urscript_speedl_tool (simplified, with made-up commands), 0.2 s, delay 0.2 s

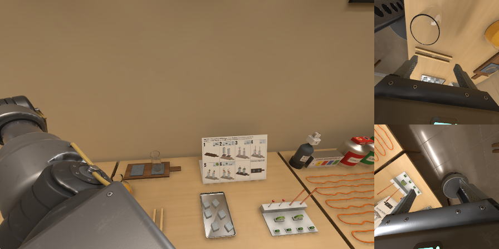R 596 473 -8, 0 100 0, -20 0 -98, 110. L -280 669 232, 33 94 4, -13 1 99, 90. Base. Head 41 37. Camera 856, 0 60 80, 100 0 0

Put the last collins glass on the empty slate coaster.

right: speedl(in_tool([0.000, 0.000, 0.000, 0.00, 0.00, 0.00]), a=5)
right: rq_move(0)
left: speedl(in_tool([0.057, -0.055, -0.041, 0.00, 0.00, 0.00]), a=5)
left: rq_move(46)
set_base([0.000, 0.000, 0.00])
set_head([0.00, 0.00])
